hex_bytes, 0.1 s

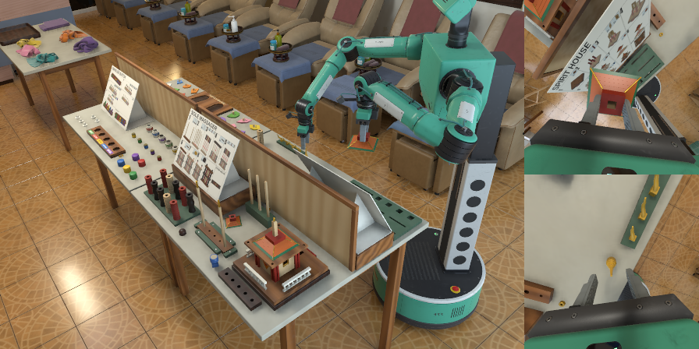R 139 1241 2046, 0 100 1, 37 -1 93, 54. L 320 885 1499, 0 100 0, 36 0 93, 39. Base. Camera 2166, -4 57 82, 100 7 0

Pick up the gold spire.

7F9801817800800800829800800800800800800B79800800800
